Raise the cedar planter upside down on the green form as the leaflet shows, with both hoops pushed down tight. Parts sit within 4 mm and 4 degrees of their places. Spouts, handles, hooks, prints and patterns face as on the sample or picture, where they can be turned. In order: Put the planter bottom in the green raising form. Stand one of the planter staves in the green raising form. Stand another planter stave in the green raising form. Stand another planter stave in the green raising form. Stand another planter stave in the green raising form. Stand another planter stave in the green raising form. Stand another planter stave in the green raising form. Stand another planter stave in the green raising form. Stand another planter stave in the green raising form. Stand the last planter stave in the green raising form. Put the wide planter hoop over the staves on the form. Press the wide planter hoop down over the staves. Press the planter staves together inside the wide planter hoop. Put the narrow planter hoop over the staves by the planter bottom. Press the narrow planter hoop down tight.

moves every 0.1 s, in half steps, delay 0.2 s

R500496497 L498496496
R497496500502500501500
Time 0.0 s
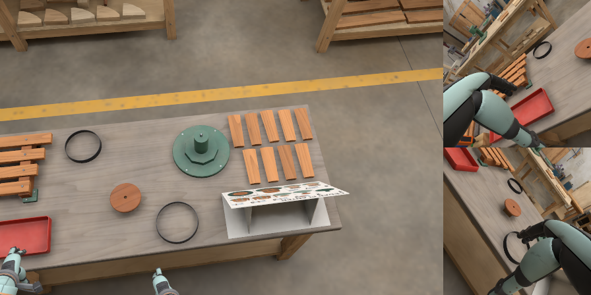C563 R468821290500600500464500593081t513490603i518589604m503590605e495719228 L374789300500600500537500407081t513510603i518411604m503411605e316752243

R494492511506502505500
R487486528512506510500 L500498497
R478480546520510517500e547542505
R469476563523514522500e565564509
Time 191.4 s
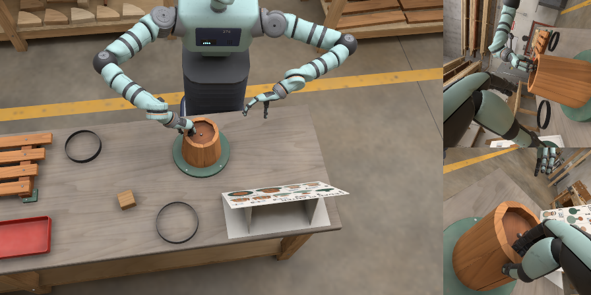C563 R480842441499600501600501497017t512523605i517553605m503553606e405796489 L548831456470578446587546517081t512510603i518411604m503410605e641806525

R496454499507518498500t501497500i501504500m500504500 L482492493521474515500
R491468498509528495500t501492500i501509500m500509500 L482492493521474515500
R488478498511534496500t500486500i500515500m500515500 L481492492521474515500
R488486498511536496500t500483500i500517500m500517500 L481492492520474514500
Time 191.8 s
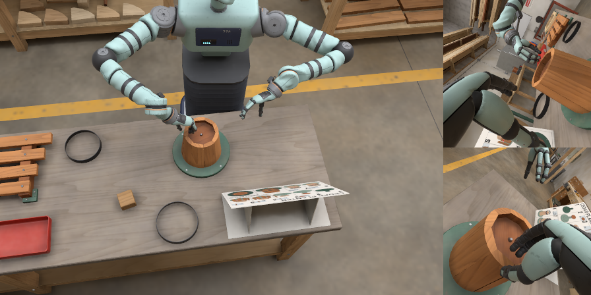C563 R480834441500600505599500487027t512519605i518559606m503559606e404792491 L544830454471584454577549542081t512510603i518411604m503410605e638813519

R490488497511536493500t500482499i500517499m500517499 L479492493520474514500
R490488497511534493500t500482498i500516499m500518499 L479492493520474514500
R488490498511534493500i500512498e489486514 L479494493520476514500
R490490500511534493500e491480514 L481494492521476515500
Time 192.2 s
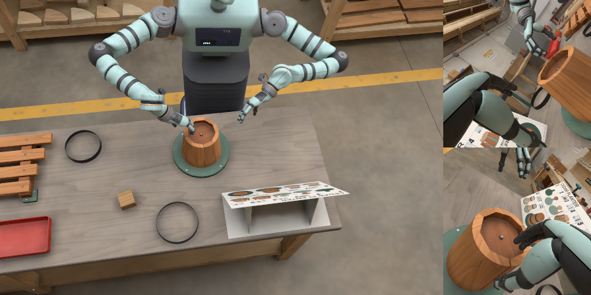C563 R478831440507599513592498460067t512500605i518580605m503580606e401789494 L540829452471588462561548563081t512510603i518411604m503410605e633818511

R490492500511534493500e489488514 L481496492521474515500
R488492498508534494500 L481498495521474512500
R490496500509534492500i500503499 L481498492521476512500
R490492497508534491500 L479494491520476514500
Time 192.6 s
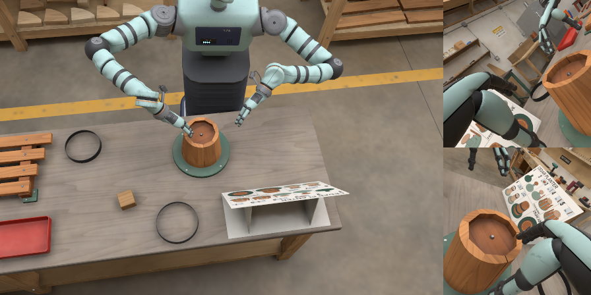C563 R476830439516597518578498438081t512490603i518586605m503589605e398786498 L535829451468590471542541581081t512510603i518411604m503410605e626820504

R490496500508534491500 L479496493520476514500
R492496501508534491500 L479496493520474514500
R490496500508534491500 L479498493521474515500
R490496500508536491500 L481498492521476515500
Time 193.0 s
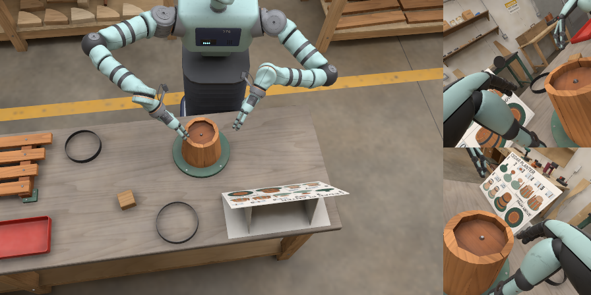C563 R474829438528594518559498419081t512490603i518588605m503590605e395784502 L531828449464591479522530593081t512510603i518411604m503410605e620819496

R490498500506536489500 L481500492521476512500
R492498501506534489500 L481500492521474512500
R490498502506534489500 L481500492520474514500
R492498501506534489500 L481500492520476514500
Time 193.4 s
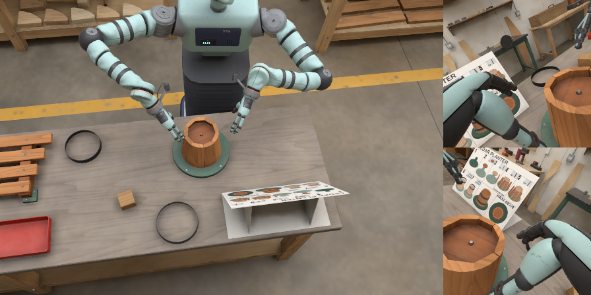C563 R472829438540591514535499406081t512490603i518588605m503590605e393782506 L526829447458590487501515599081t512510603i518411604m503410605e613817491

R493498499505528491500 L484500494517480511500
R494498501505520494500 L488500495512486507500
R497498503503512497500 L494498498506492505500
hold
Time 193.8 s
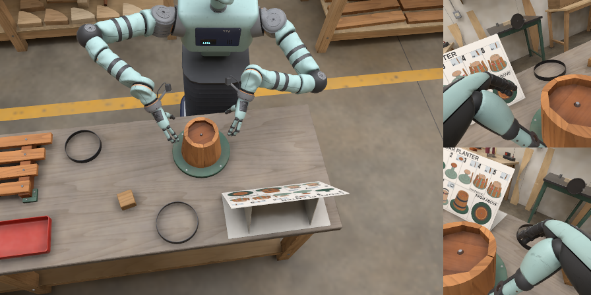C563 R470829437549587507512502401081t512490603i518588605m503590605e392781508 L521829445452587492483500599081t512510603i518411604m503410605e608815487

R503496503
hold
hold
hold
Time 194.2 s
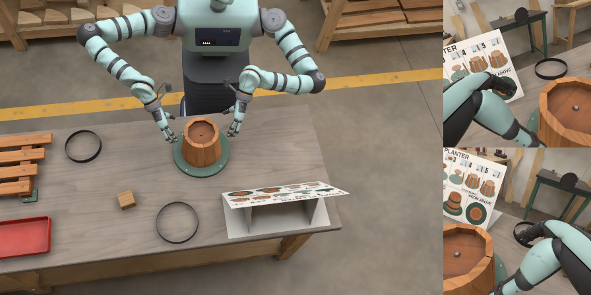C563 R470829437550587506509502400081t512490603i518588605m503590605e392781508 L521829444451587492481498598081t512510603i518411604m503410605e607815487

L502496504
R503496503
hold
hold
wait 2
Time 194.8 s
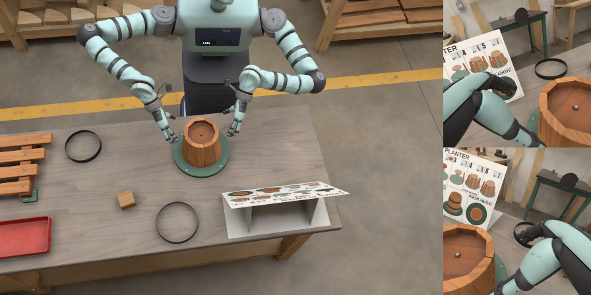C563 R470829437550587506509502400081t512490603i518588605m503590605e392781508 L521829445451587492481498598081t512510603i518411604m503410605e608815487

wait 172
B501497500
B504486502
B508472504
R488502498 B511459506
B513451506
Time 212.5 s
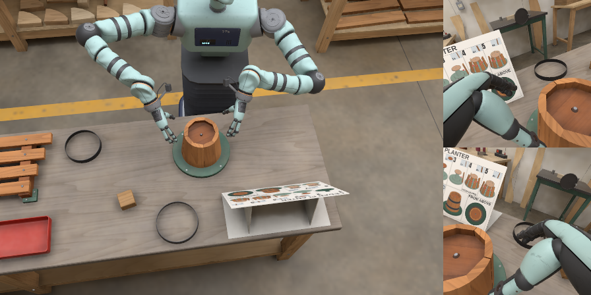C563 R467828436549587506510502400081t512490603i518588605m503590605e386781505 L518829443450586492481498598081t512510603i518411604m503410605e602815485

B514448507
B514452506
B511461505
B507474504
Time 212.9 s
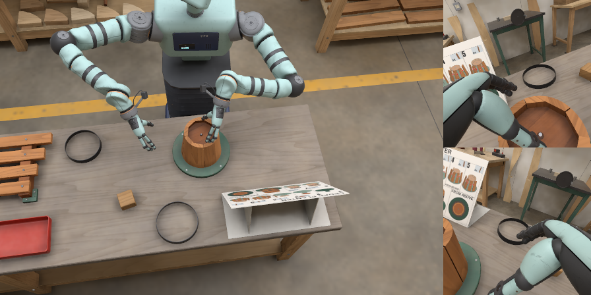C563 R444830427550586508512502401081t512490603i518588605m503590605e366781496 L495829436451587491479498598081t512510603i518411604m503410605e582815480

hold
hold
hold
hold
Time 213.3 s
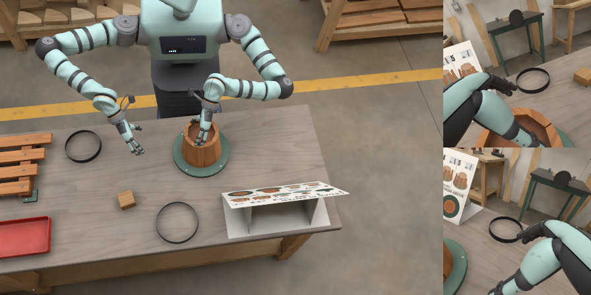C563 R440829425549587508512502401081t512490603i518588605m503590605e360781493 L491829434451587491478498598081t512510603i518411604m503410605e577815480

hold
hold
hold
hold
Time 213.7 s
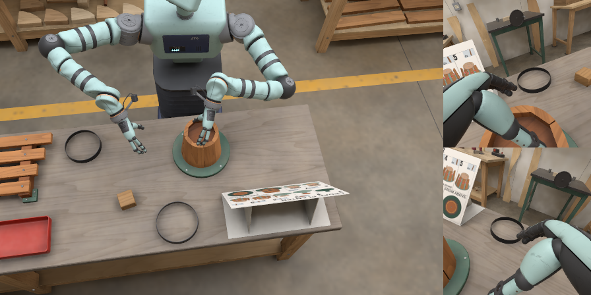C563 R440829425550586508512502401081t512490603i518588605m503590605e360781493 L491829434451587491478498598081t512510603i518411604m503410605e576815479

hold
hold
hold
hold
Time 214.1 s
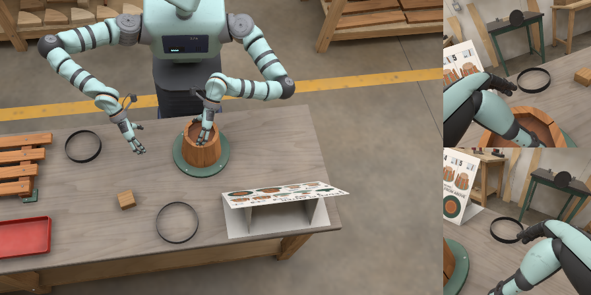C563 R441829425549587508512502401081t512490603i518588605m503590605e360781493 L491829434451587490478498598081t512510603i518411604m503410605e576815479

hold
hold
hold
hold
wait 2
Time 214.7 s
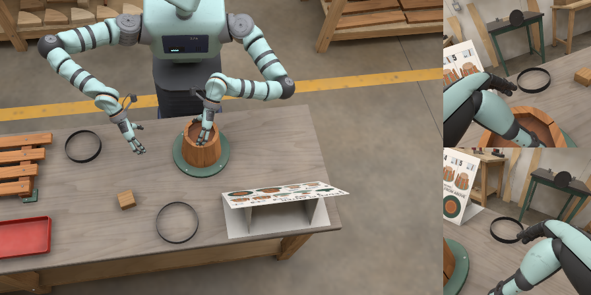C563 R440829425549587508512502401081t512490603i518588605m503590605e360781493 L491829434451587491478498598081t512510603i518411604m503410605e576815479

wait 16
R506492474 L504492473
R511484442500500503500 L507484441500500497500
R515482416499500504500 L509482417501500496500
R516478402498500506500 L512480401501500496500
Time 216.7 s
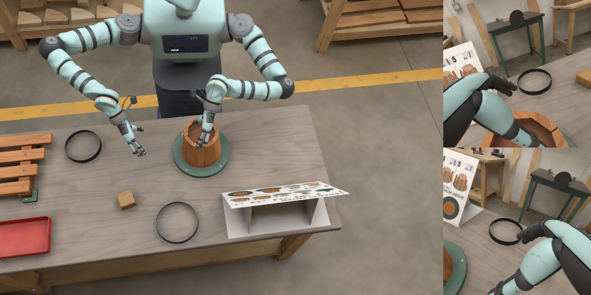C563 R441828419549587508512503401081t512490603i518588605m503590605e363781489 L492828428452587491478498598081t512510603i518411604m503410605e574815478

R517476397 L513476396501500496500
R519476402496500505500 L512474401498498496500
R516478417 L510478418498498496500
R511482439497502503500 L508484440
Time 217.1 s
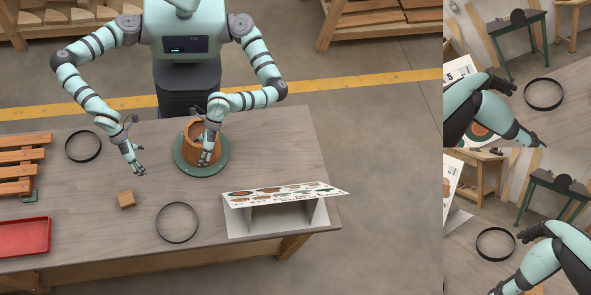C563 R444824396545589508513503401081t512490603i518588605m503590605e376784475 L494824405455589492478497598081t512510603i518411604m503410605e565811473

R507488469 L504488470
hold
L500494503
hold
